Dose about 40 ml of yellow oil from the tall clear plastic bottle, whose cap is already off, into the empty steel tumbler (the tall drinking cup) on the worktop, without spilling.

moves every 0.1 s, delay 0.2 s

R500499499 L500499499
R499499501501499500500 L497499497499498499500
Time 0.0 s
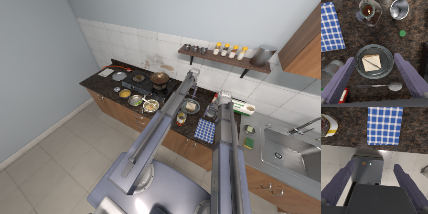C550 R597677369500600500587500451080e588614345 L565677433500600500413500549080e553614411

R499499503503497500500 L493499492496495499500
R498498506505495500500 L488498487493492498500
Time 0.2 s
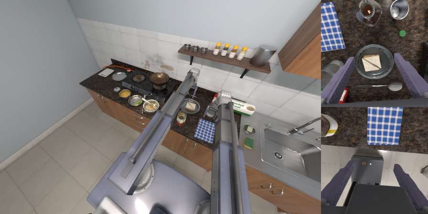C550 R597677369500600500587500451080e588614345 L565677433500600500413500549080e553614411

R497498508507493500500 L485497483491489496500
R496498510509492500500 L483496481490487496500
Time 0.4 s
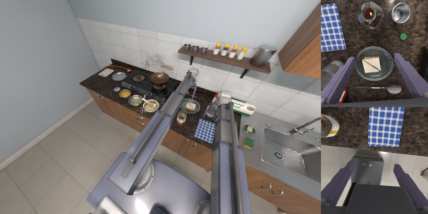C550 R596677370500600503588501453080e588614345 L563677431501600496411503545080e551614411

R496497510509492500500 L483495480489486496500
R495496510509492500500 L485494481489486496500
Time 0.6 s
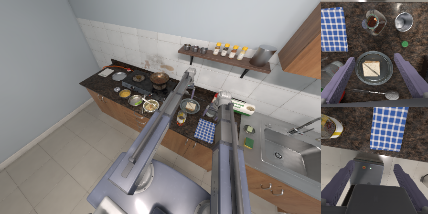C550 R596677372500600508591504458080e588614344 L560676428505599489407509537080e547614412

R495495510509492499500 L486493483489486496500
R494495510509492499500 L487492484489486496500
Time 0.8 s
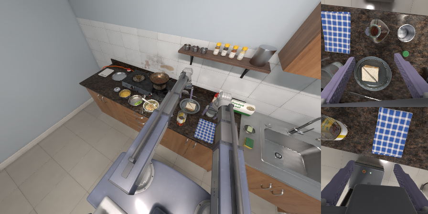C550 R595676374499599515593506464080e587614342 L556675424509598482404514526080e541614412

R493494510509491500500 L488490485488486495500
R493494509509491500500 L488490486488486495500
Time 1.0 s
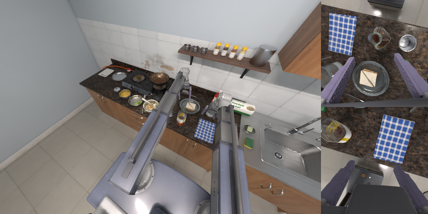C550 R594675377499598521595508470080e587614340 L554674420514596476403518514080e536614412

R493494508509492500500 L489489488489487496500
R492493508509492500500 L490488489489487496500
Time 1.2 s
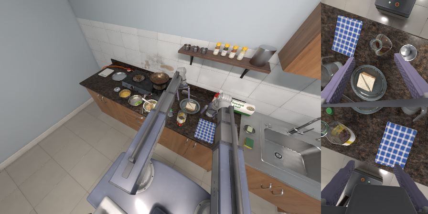C550 R592674379497596527597510477080e586614339 L551672417521593469403523502080e530614413

R492492508509492500500 L491487490489486496500
R491491508509492500500 L490486492489486496500
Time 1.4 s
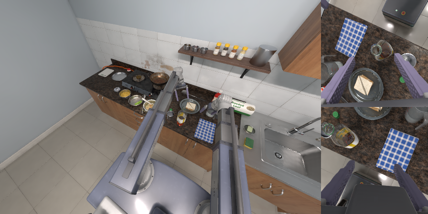C550 R591673381495594533598511484080e586614337 L549670415527589464404525491080e525614413

R490491508509492500500 L491485493489487496500
R490490507509491500500 L491485495489486496500
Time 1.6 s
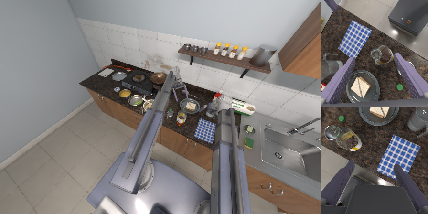C550 R589672383493592539599512491080e585614335 L547668413534585460406527479080e519614414

R490490506509492500500 L491484496489486496500
R489490506509492500500 L491484498489486496500
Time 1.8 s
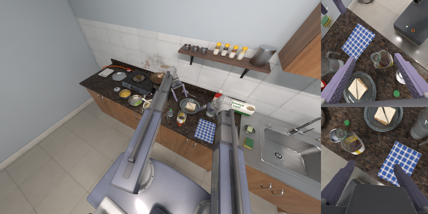C550 R587670385491589544599512498080e585614334 L545665412540581457410527467080e514614414

R488489505509492500500 L492483500489486496500
R488489505509492500500 L492483502489486496500
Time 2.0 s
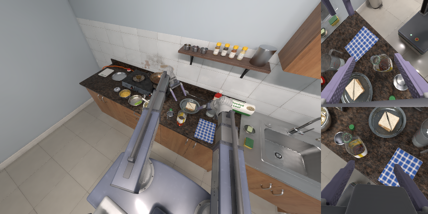C550 R585668386488586549599512504080e584614332 L543662411547576455415527455080e509614415

R489488504509492500500 L491482503489487496500
R488488503509491500500 L491482504489487496500
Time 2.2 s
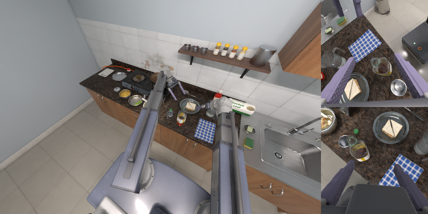C550 R582666387485583554599511511080e583614330 L541658412554570454421525444080e504614415

R487488502509491500500 L490482506489486496500
R487487502508492500500 L490482508490486496500
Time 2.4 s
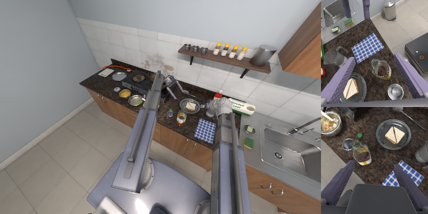C550 R580664388481579558598510518080e583614329 L539655412561565454427522435080e498614416

R487487501509492500500 L489482510490486496500
R487487501509492500500 L489482511489486495500
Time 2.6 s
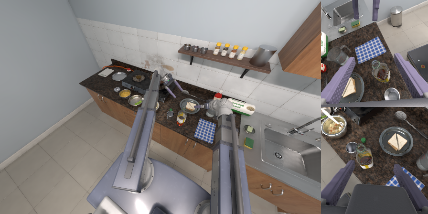C550 R577661389477575562596508525080e583614327 L537651414567559456435519426080e493614416

R486487500509492500500 L489482513489486495500
R486486499509492500500 L488482515489486496500
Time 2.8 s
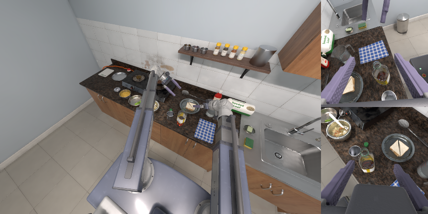C550 R574659389474571565595506531080e582614326 L535648416574554459444515419080e488614417

R486486498509491500500 L486483516489487496500
R488488498507493500500 L488486513491489496500
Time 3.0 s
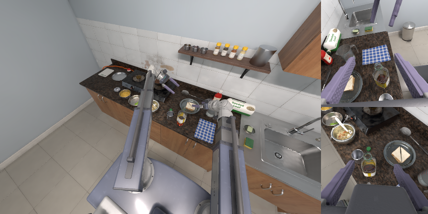C550 R571656390470567568593504537080e581614324 L532644420579548463453509412080e482614417

R492491498505495500500 L492490509494492497500
R496494498503497500500 L496494505497496499500
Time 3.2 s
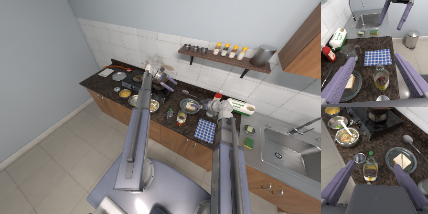C550 R568653389466563570590502543080e581614322 L529641423584543467462503408080e477614418

R499497499
L501498500500500500500
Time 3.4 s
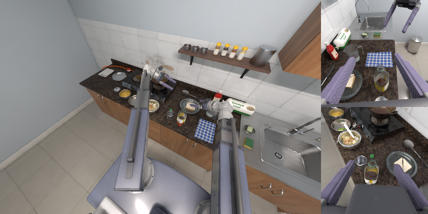C550 R566652389464561571589500546080e581614321 L527640425586540470467500406080e474614419

hold
hold
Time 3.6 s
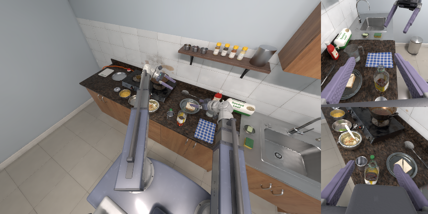C550 R566652389463560571589500546080e581614321 L527639425586540470467500406080e473614419

hold
L500499498
R501499498 L501499498
hold
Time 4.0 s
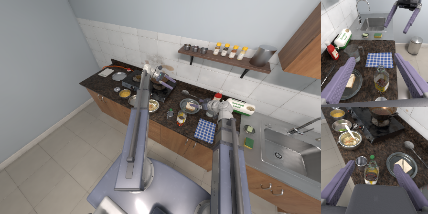C550 R566652389463560571589500546080e581614321 L527639425586540470467500406080e473614419

hold
hold
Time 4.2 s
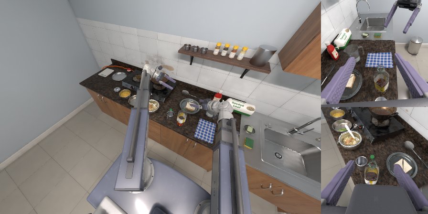C550 R566652389463560571589500546080e581614321 L527639425586540470467500406080e473614419

R500500499 L500500499
R500504499e500505500 L500504499e500505499
R500510499e500512500 L501509499e500512499
R501516499e500517500 L501515499e500517499
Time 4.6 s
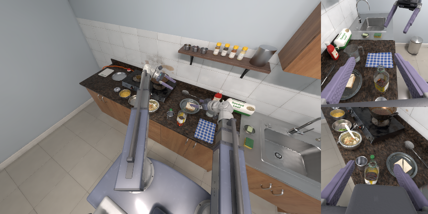C550 R566652389463561571589500546080e581614321 L527639425586540470467500406080e474614419

R501520500e500520500 L500520499e500520499
R500524500e499522501 L500524499e500522499
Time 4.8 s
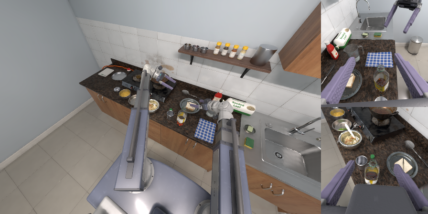C550 R568653389463560571589500546080e583615322 L530641426586540470467500406080e476615419

R500527499e499522502 L500527499e501522499
R500526499e499523501 L501526499e501523499
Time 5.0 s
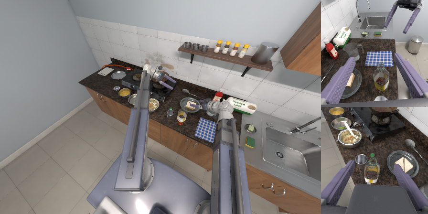C551 R568653388463561570588500547080e583615321 L529641424587540470468500405080e475615418

R500525499e500522501 L501525499e501522499
R500524499e500522500 L500523499e500522499
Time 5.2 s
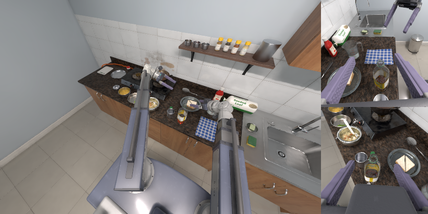C550 R566654386464561570589500545080e579616319 L527642423586541469466500406080e473616417

R501525499e500522501 L500524499e500522499
R501524499e500522500 L500524499e500522499
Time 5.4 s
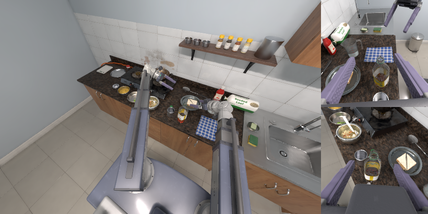C550 R568655386464562570589500545080e582617318 L530643422586542469466500406080e476617416

R501524499e500522500 L501524499e500522499
R500524499e500522500 L501523499e500522500
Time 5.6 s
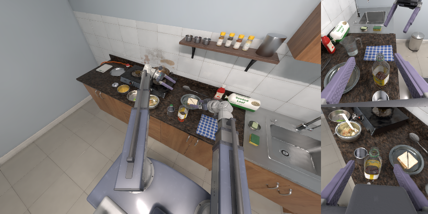C550 R566653388464562570589500546080e581615321 L528641424586542470467500406080e474615418

R500525500e500522501 L500524500e500522499
R500524500e500522501 L500524500e500522500
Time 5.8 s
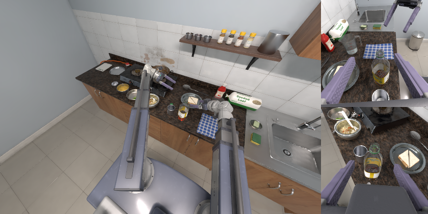C550 R566653389464562570589500546080e580615321 L527641425586542470467500406080e474615418

R500524499e500522500 L500524499e500522499
R501524499e500522500 L500523499e500522499
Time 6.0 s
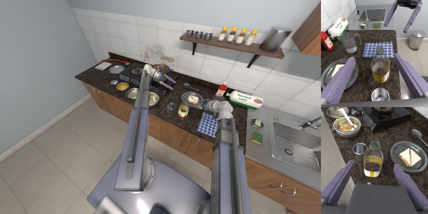C550 R570656388464562570589500546080e584617320 L531643424586542470467500406080e478617417

R501524499e500522500 L500523499e500522499
R500524499e500522500 L500524499e500522499
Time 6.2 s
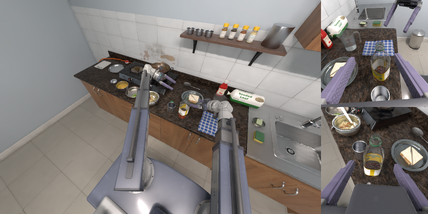C549 R568653390464562570589500546080e582614322 L529640426586542470467500406080e476614419

R500524499e500522500 L501524499e500522499
R500522500e500522500 L501522499e500522499
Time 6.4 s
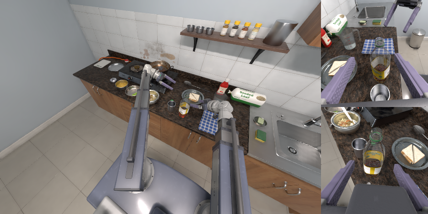C550 R567654389464562570589500546080e581615322 L528641426586541470467500406080e475615419

R501519500e501523498 L501518500e499523500
R501514499e501518498 L500513500e498518500
